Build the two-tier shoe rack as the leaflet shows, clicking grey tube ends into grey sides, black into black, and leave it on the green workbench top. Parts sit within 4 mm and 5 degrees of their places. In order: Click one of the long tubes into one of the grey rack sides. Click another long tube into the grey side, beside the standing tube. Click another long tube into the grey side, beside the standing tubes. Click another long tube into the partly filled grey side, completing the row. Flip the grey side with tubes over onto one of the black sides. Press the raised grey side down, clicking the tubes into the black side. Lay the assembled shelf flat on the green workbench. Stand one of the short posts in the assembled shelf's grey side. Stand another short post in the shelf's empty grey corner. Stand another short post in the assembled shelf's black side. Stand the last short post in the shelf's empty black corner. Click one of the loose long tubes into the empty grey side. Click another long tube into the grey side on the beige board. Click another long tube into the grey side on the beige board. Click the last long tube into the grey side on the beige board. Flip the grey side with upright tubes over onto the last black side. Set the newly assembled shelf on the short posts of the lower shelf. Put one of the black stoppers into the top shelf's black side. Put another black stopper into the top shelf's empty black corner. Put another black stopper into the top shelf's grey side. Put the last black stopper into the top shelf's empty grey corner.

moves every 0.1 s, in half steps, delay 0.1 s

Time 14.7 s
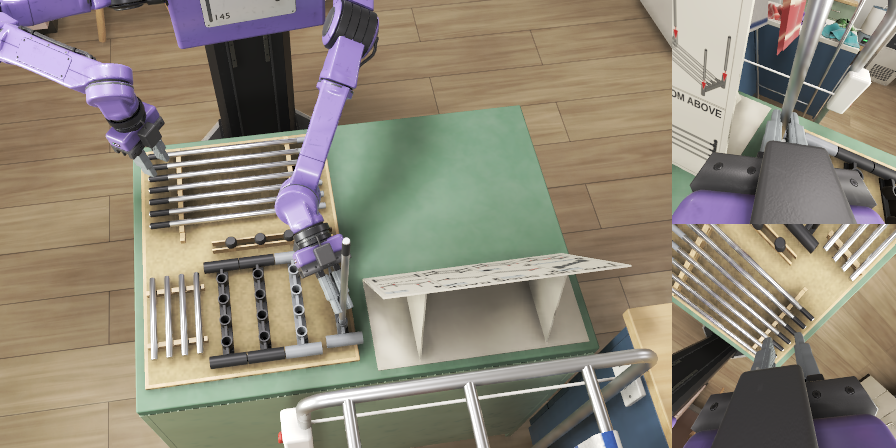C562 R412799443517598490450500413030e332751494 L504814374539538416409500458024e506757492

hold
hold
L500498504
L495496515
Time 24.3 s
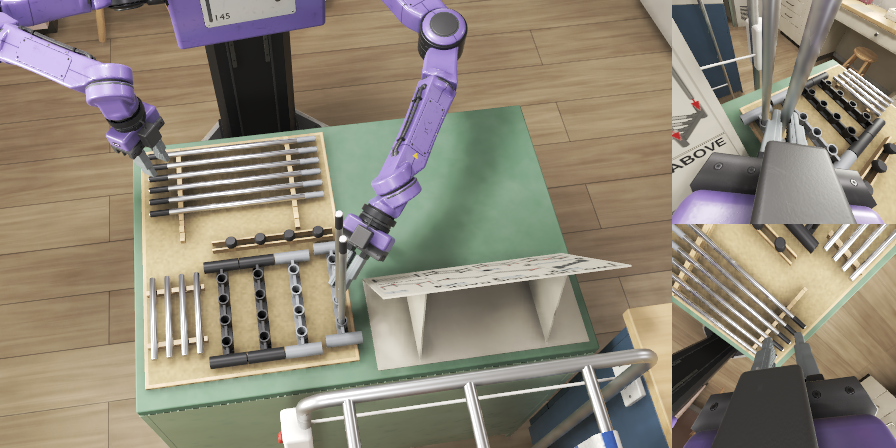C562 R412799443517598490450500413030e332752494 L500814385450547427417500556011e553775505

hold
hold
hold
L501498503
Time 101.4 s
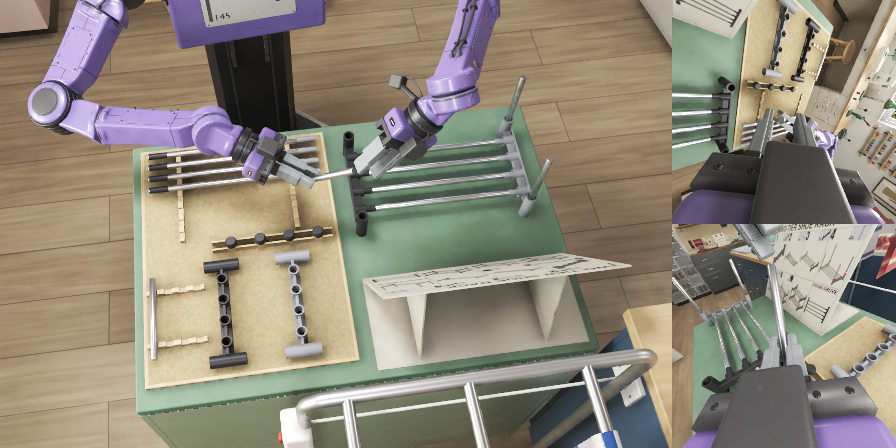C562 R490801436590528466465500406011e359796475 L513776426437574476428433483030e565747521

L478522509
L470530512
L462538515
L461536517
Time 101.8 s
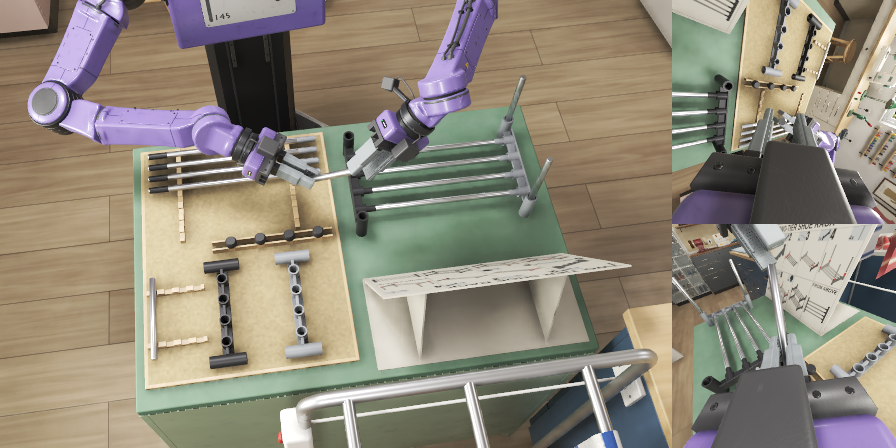C562 R490801436590528466465500406011e359796475 L508781428437574476428433483030e566748521

L469530514
L478522509499500502500
L488512505
L495506502499500502470
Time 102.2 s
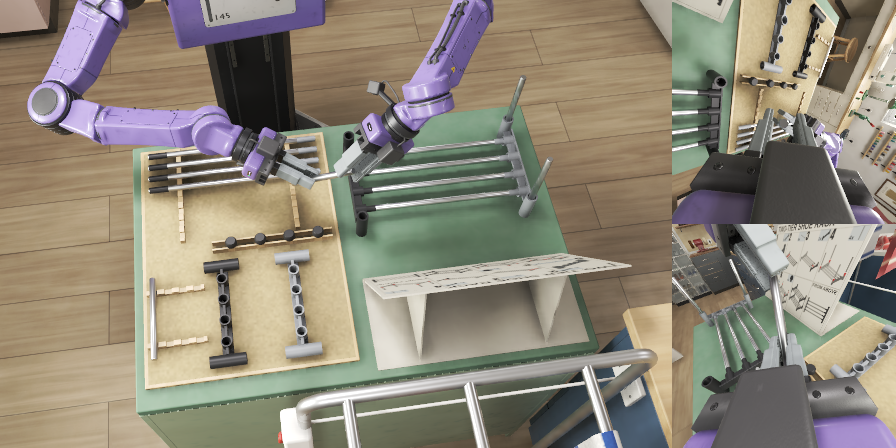C562 R490801436590528466465500406011e359796475 L503785430437574476428433483030e567749522

L499500502500500500500
L500498500
L500496500
hold
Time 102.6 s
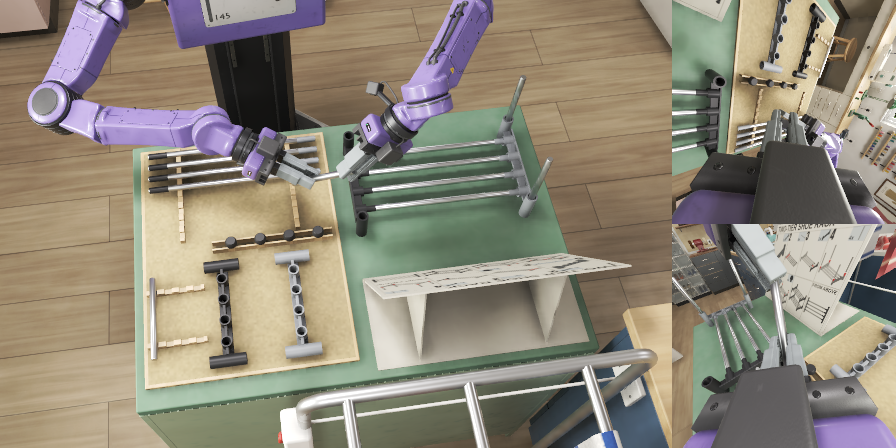C562 R490800436590528466465500406011e359796475 L503785430437574476428433483012e567748522

hold
hold
hold
R499500502
L500496500
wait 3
R500502500499500502518
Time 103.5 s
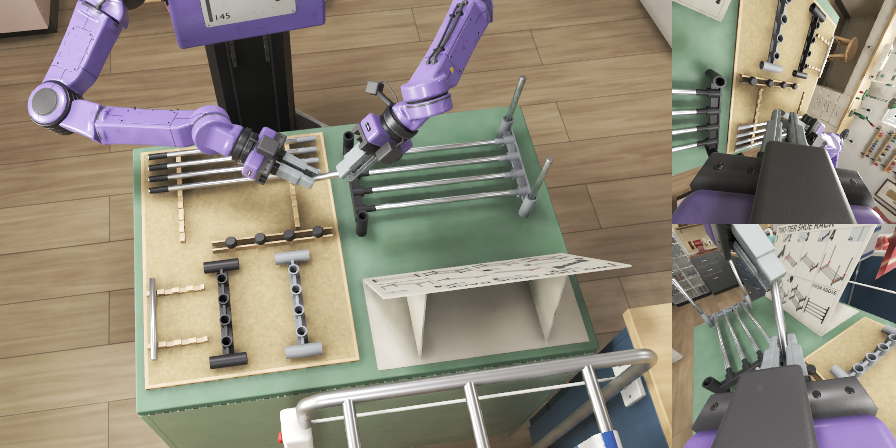C562 R490800436590528466465500406011e359796475 L503785430437574476428433483012e567748522

hold
hold
hold
R497498501
R484494506
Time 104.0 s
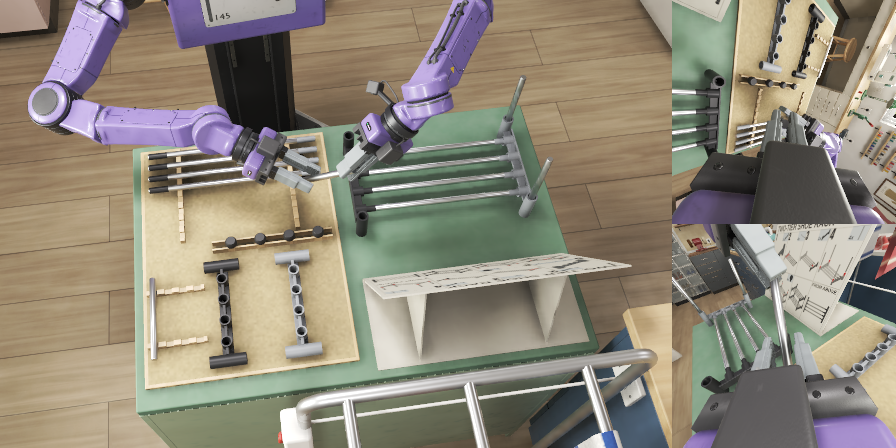C562 R490801436590528466465500406029e359796475 L503785430437574476428433483012e567748522

R466490510
R436492504501508503500
R412502488503520508500
R395524451503538517500 L500498500495504493500
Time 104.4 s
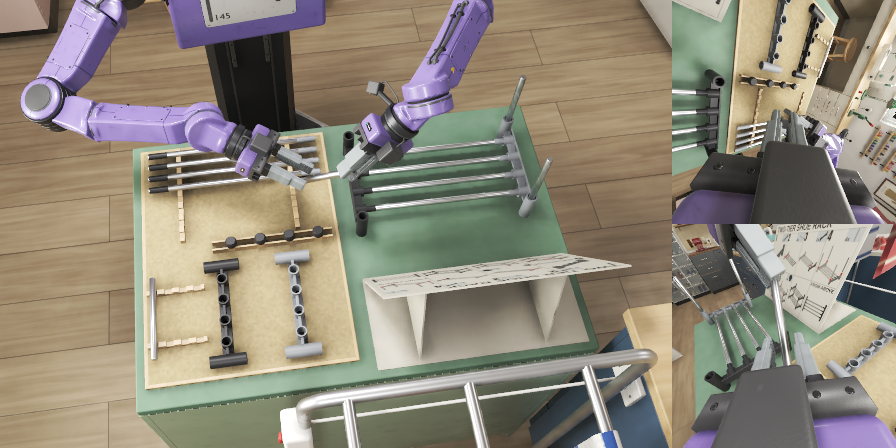C562 R483799437589529464463499407029e351793479 L503785430437574476428433483012e567748522

R387546416504554524500 L503496499488508488500
R382560387507566528500e484512519 L507492499476518473500
R374566374511574528490e497516510 L513490500466524464500
R369562372518576527500e507512499 L518484500459530451500
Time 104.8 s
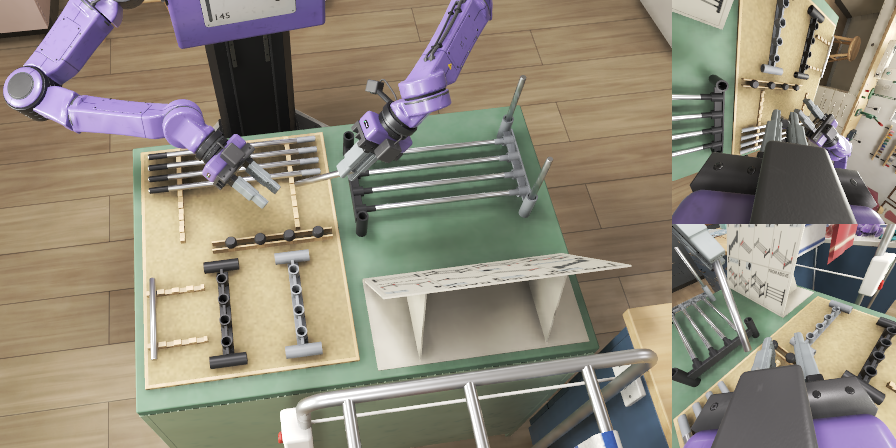C562 R464807423569541440436495423028e347794483 L504784430442577473421439493012e566746523

R363556375524574525500e514502489 L521478499457530446500
R356548384532570522500e515490483 L527470495458530440500
R350540392539564521500e517482479 L531466491463528440500
R348528402546558520500e519474474 L532474489472524444500e490476502
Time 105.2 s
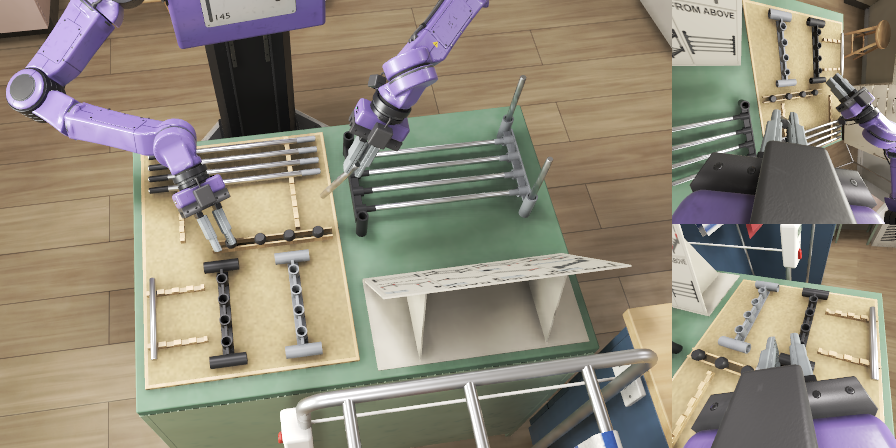C562 R440816402533558426411493455019e348793481 L508780429463585461407469521012e566741525

R349520413553552519500e526472468 L530486488481520453500
R369524430550542516500e528474469 L522504491489512468500
R397530448543532512500e531482473 L512514493494506481500
R435536469530520508500e524494483 L504516497
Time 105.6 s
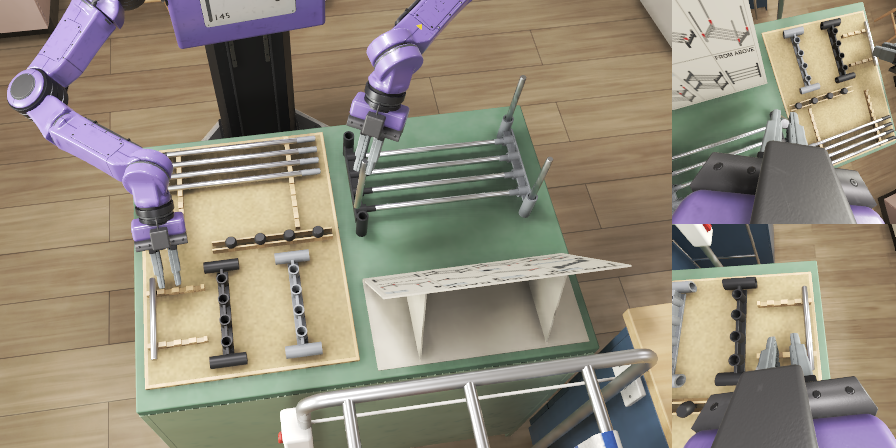C562 R416821387506580440402493480019e353789476 L513778428482587455406497533011e565739525

R465534485515510505500
R487524496
hold
hold
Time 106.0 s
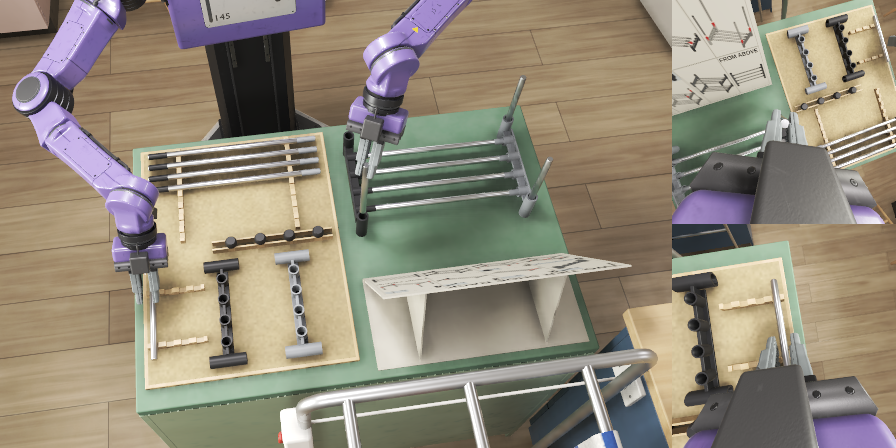C562 R409826384500586448401491485019e354789475 L513780427483587454406500534011e565739525

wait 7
L500502500
hold
hold
hold
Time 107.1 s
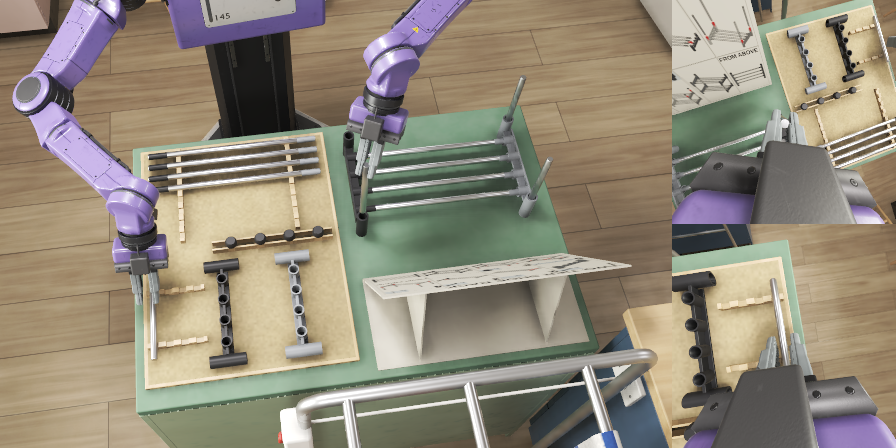C562 R410826384500586448401491486019e354789475 L513780427483587454406499534011e565740525

R500518500 L501510503
R502534501 L501522503
R502550501 L501536503
R503548499500502500500 L500542500
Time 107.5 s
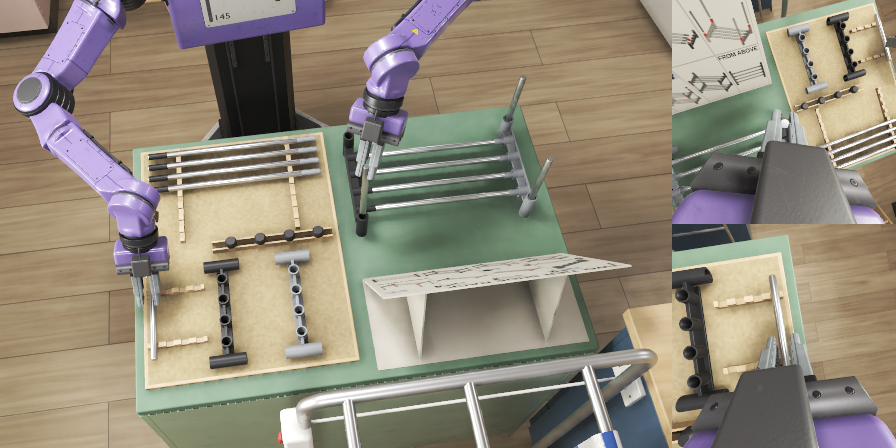C562 R410831384500586448401491486019e355790476 L513783428483587454406499534011e565740525

R502536501 L500546500
R502518501500500500481 L500544500
L502540501
L499532502498500499500
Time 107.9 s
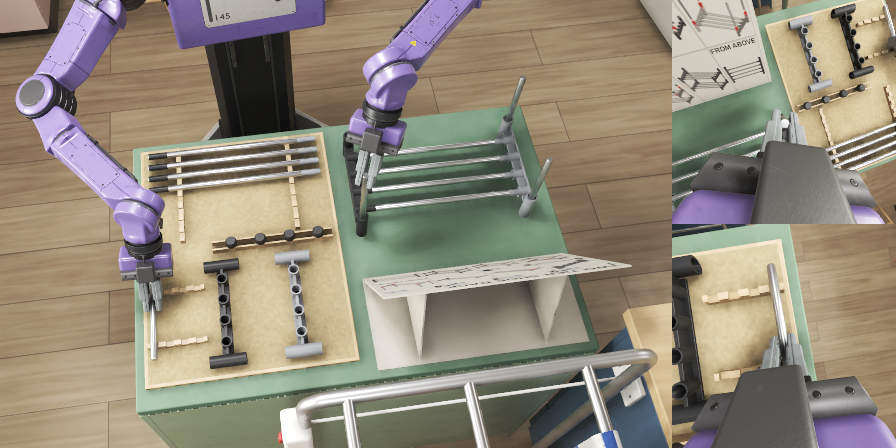C562 R410835384500586448401491486012e355791476 L513791428483587454406499534012e566743524

L499520502
L500510500
hold
hold
